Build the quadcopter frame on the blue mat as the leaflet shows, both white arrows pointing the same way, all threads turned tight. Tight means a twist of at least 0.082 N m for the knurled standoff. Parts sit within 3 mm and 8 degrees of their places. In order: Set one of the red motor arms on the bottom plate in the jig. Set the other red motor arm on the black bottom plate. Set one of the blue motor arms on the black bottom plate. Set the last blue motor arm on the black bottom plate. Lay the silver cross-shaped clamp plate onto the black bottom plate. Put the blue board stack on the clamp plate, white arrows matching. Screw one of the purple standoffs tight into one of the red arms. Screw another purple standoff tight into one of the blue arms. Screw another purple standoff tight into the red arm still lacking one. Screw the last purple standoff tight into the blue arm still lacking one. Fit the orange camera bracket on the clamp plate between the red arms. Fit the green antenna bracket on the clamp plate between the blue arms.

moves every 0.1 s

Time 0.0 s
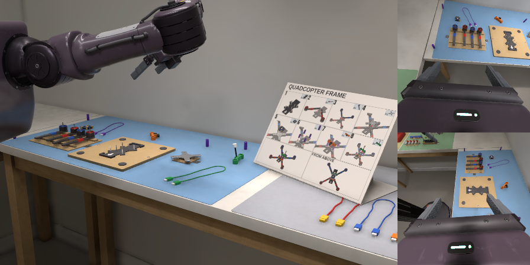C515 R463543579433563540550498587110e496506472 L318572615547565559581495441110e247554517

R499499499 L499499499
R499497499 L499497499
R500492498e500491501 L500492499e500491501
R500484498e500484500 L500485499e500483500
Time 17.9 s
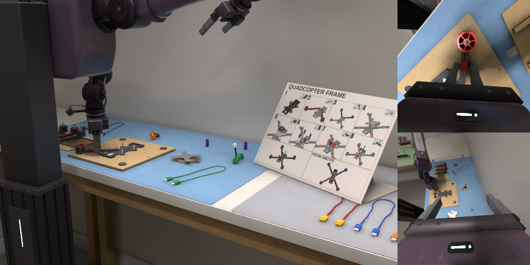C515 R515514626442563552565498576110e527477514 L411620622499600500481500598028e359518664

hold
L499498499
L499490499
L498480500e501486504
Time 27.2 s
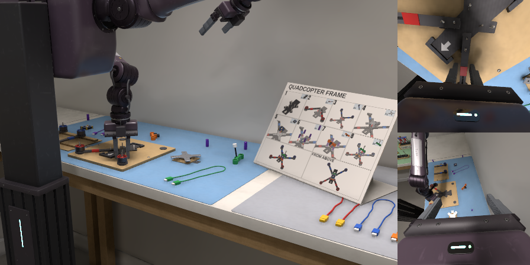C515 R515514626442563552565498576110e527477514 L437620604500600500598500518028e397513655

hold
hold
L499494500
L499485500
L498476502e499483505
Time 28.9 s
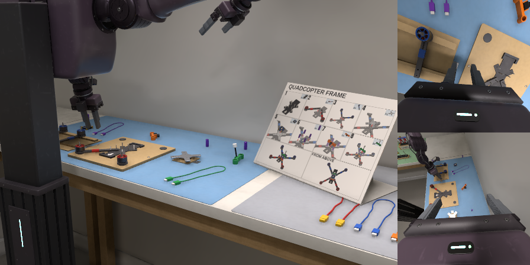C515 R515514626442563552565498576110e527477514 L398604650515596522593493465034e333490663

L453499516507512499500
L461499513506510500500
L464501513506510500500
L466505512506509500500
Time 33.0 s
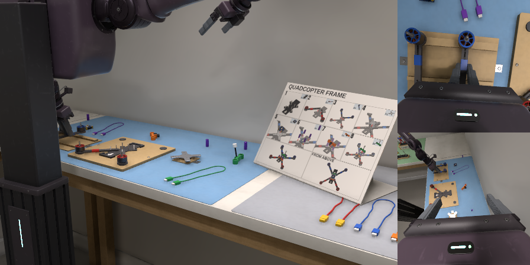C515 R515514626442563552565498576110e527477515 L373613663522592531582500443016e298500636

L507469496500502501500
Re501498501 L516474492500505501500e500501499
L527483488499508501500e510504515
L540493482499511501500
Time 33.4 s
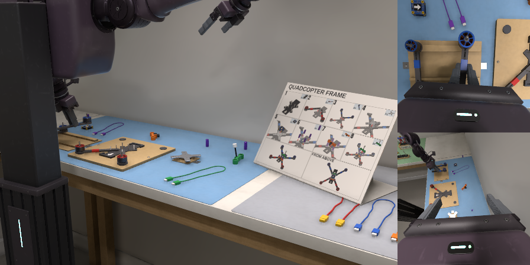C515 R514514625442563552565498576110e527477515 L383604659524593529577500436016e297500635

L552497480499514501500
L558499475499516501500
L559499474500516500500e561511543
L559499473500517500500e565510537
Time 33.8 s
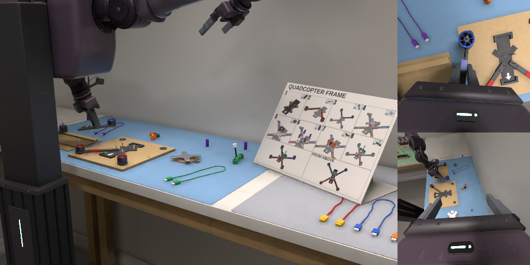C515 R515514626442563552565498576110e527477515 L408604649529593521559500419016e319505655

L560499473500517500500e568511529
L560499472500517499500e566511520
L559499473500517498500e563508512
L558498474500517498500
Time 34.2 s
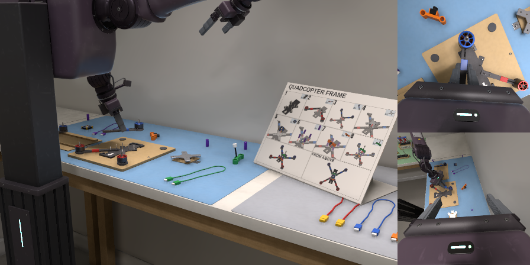C515 R515514626442563552565498576110e527477514 L436604638534593513536500407016e348510665

L554499476500515498500
L544502480500512498500
L532505484501509498500
L518510490501506499500
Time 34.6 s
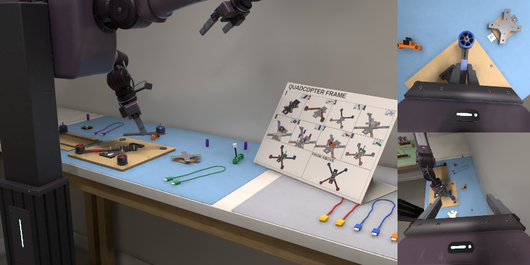C515 R515514626442563552565498576110e527477514 L454606630537592508520500402016e367513665

L508514496500503499500
L502511498
L499505499
L499503500
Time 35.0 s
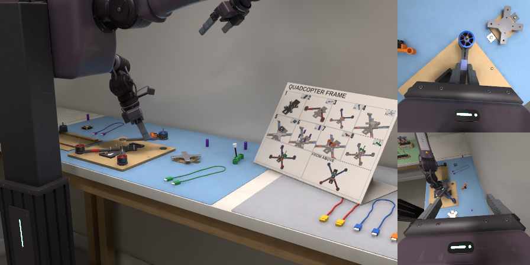C515 R515514626442563552565498576110e527477514 L456610630538592507519500402016e370516664

L499502500
L498501499
L498500499
hold
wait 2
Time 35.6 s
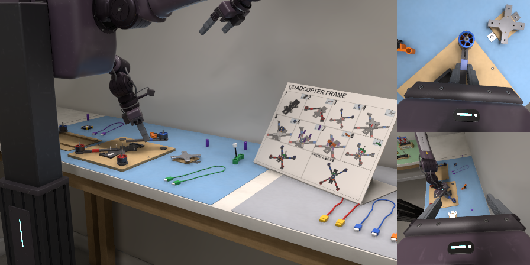C515 R515514626442563552565498576110e527477514 L455611630538592507519500402016e370517664

L498500500
L498502500500500501500
L498504500
L498504500
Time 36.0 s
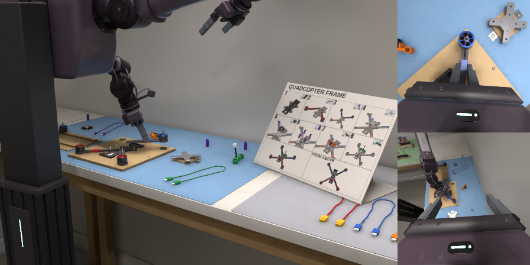C515 R515514626442563552565498576110e527477514 L455612630537593507518500402016e370517664

L498505500
L499506500
L499508499
L499510499
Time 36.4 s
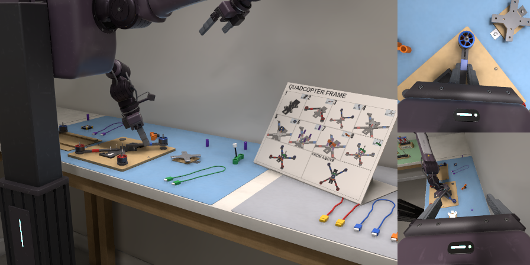C515 R515514626442563552565498576110e527477514 L455616630537593507518500402016e371519663

L499510500
L498509500
L498505499
hold
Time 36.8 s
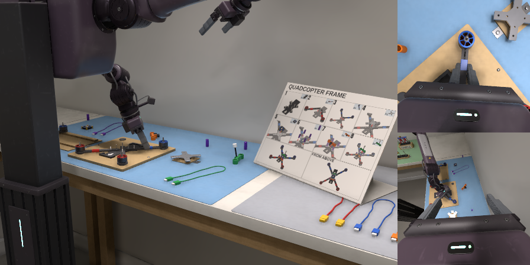C515 R515514626442563552565498576110e527477514 L455619630538592507519500402016e371520662

hold
hold
L498501500500500501512
hold
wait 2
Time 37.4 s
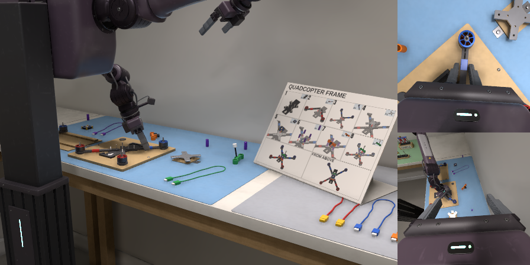C515 R515514626442563552565498576110e527477514 L455619630537593507519500402028e371520662

hold
hold
L499495500
L499486500
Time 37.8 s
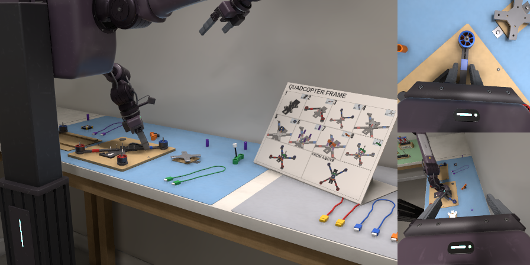C515 R515514626442563552565498576110e527477514 L455617630537593507519500402028e371520662

L497476500
L493469502500499500500
L486470505500498500506
L476478509500496500500
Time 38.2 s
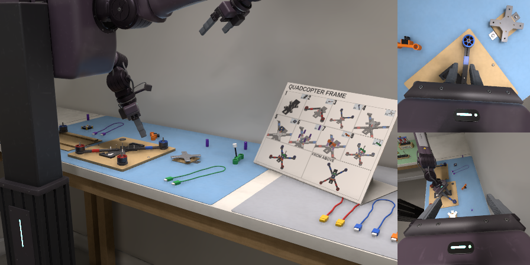C515 R515514626442563552565498576110e527477514 L452607631537593507520500402028e367514665

L465487515500493501500e469487506
L453495522500490501500e457488503
L445499525500488501500e445491499
L440500527500488501500e438490493
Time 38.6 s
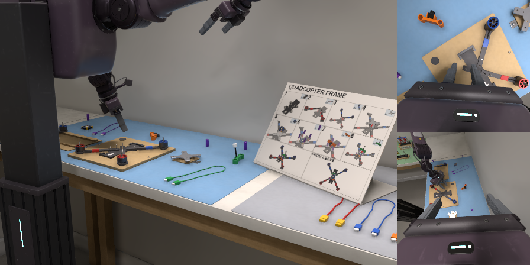C515 R515514626442563552565498576110e527477514 L430603641534593513536500407034e347509665

L439500527500488500500e435488485
L440500527500488500500
L440500527500487501500
L439500527500487501500
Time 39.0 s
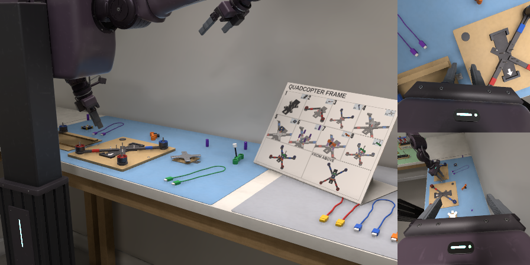C515 R515514626442563552565498576110e527478514 L403603653530594519553500415034e318504655

L439500527500487500500
L439500528501487499500
L439500528501488499500
L439500528501488499500
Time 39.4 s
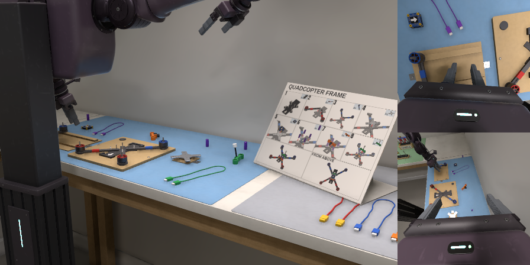C515 R514514626442563552565498576110e527477515 L376603665527593525568500427034e296500633

L440500527501487499500
L443500525501488499500e482494461
L451501522501490499500e488497471
L461505518501491500500e494499484
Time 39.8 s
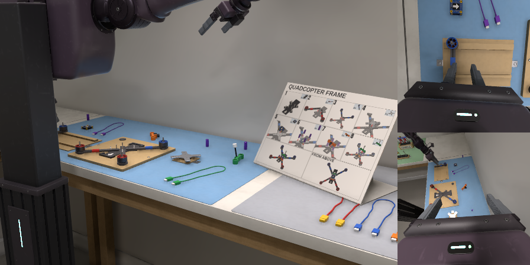C515 R514514626442563552565498576110e527477515 L353604675524592531580500439034e287497616

L473511512501494500500
L485516506500497500500
L494516502500499500500
L498510501
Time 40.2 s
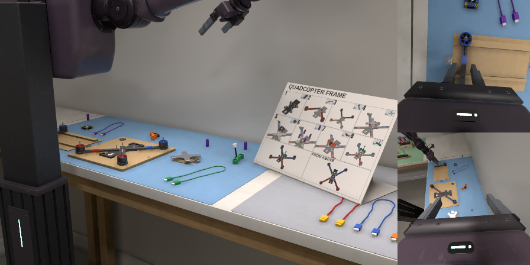C515 R514514626442563552565498576110e527477515 L347610678522592532582500443034e288497617

L499505499
hold
L500500498
hold
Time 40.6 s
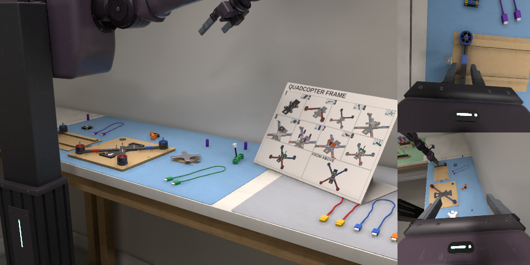C515 R514514626442563552565498576110e527477515 L347611677522592532582500443034e288497618

hold
hold
L501504502
L503509504500499500500
L504512505
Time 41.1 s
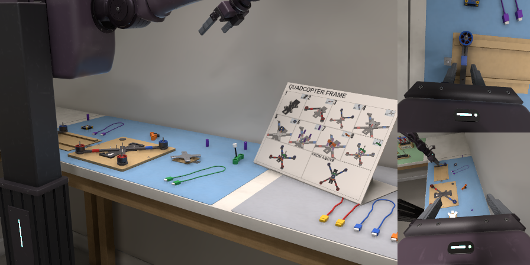C515 R514514626442563552565498576110e527477515 L348613678522592532582500443034e289497621

L503512505
L503510503
L502508502
hold
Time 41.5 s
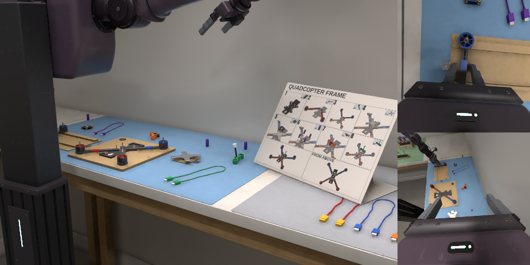C515 R514514626442563552565498576110e527477515 L349618680522592532583500444034e292499626

L500501499
hold
L500500499500500500467
hold
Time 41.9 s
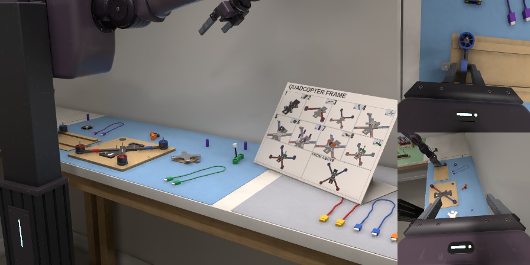C515 R514514626442563552565498576110e527477515 L349619680522592532583500444034e292499627

L499499499
hold
hold
hold
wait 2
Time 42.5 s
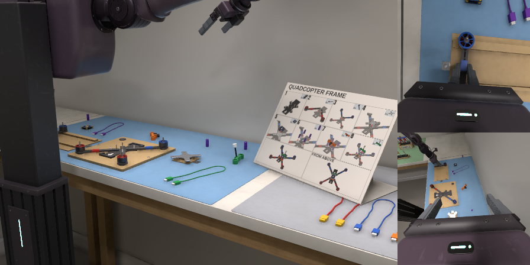C515 R514514626442563552565498576110e527477515 L349619680522592532583500444016e292499627

L500490499
L501480499
L503472498500499500500
L508469495500498500500
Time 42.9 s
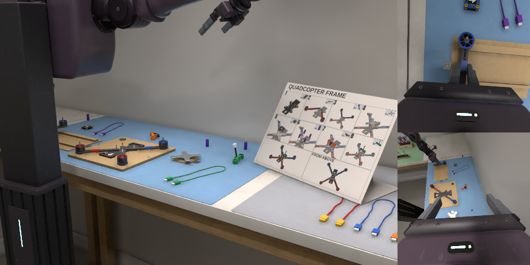C515 R514514626442563552565498576110e527477515 L350613680522592532583500444016e290497622

L517474491499495500500
L526483488499492500500
L539492484499489501500
L550497479499486501500
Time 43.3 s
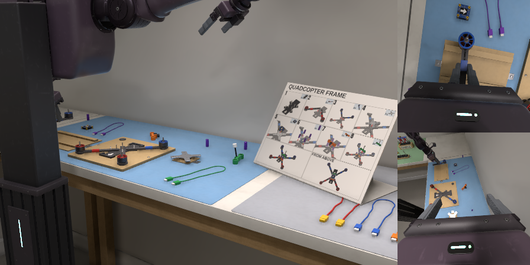C515 R514514626442563552565498576110e527477515 L361603676517593533589500454016e291498625

L555500476499485501500
L556500475499484501500
L555499476500484500500
L553499476500484500500
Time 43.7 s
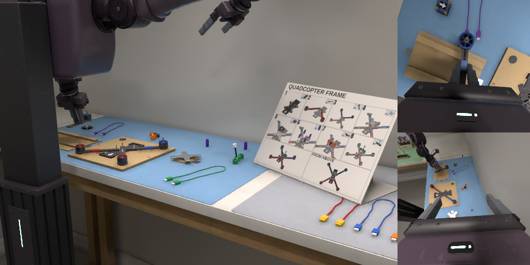C515 R514514626442563552565498576110e527477515 L383604667509593535596500473016e312504651

L553499476500484500500
L553499476501484500500
L553499475501484500500e596513518
L552499475501484500500e599494508
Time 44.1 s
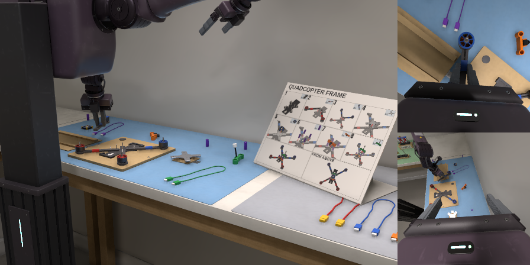C515 R515514626442563552565498576110e527477514 L410604656500593536600500499016e350512665

L546499479502486500500e590483497
L537502483502488500500e571485489
L525508487501492499500e548490488
L513513493501496499500e530493491
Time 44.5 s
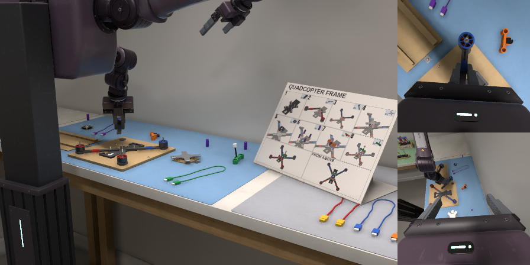C515 R515514625442563552565498576110e527478514 L427605649493592538599501517016e382506663

L505513497500498499500e517496494
L501508499e510496496
L499504499e507496497
L499502499e505496498
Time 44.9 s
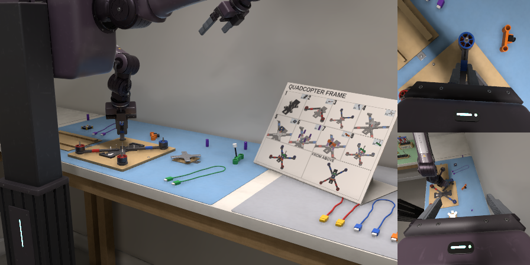C515 R514514626442563552565498576110e527477514 L429610649493592538598500519016e387504662

L499501499e505495498
Le502499499
hold
hold
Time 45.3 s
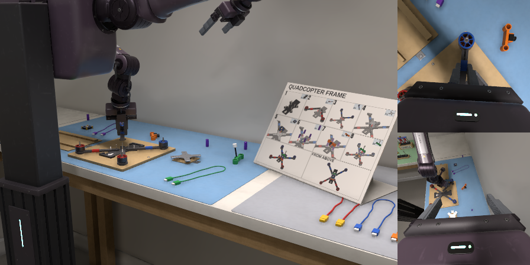C515 R515514626442563552565498576110e527478514 L429610648493592538598500518016e388503661

hold
hold
L499503499
L498507499
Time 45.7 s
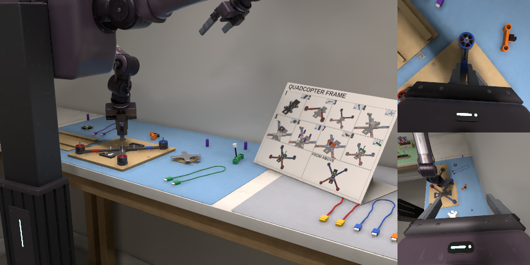C515 R515514626442563552565498576110e527478514 L429611648493592538598500519016e388504661

L498508500
L498507500
L498508499
L499510499
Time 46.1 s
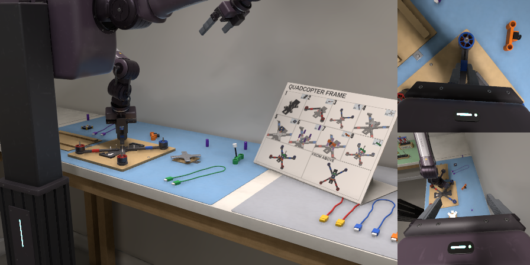C515 R515514626442563552565498576110e527478514 L429614649493592538598500518016e388506661

L499511500
L499510500
L499506499
hold
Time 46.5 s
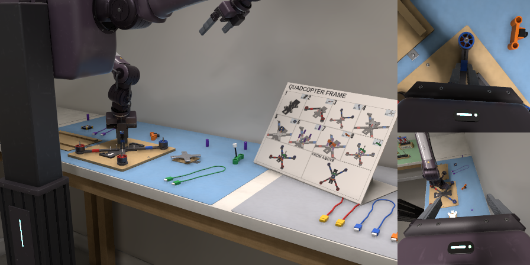C515 R515514626442563552565498576110e527478514 L429619649493592538598500519016e389509660

hold
hold
R499502499499501500500
R501506498498504501500
R502512497496506502500e500502499
